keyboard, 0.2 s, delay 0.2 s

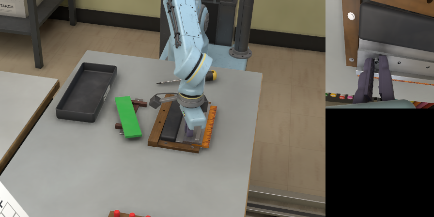R 91 870 1152, 0 100 0, -22 0 98, 9. Camera 903, 1 57 82, 100 -3 0

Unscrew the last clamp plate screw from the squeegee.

> a1 s1 q21 x1
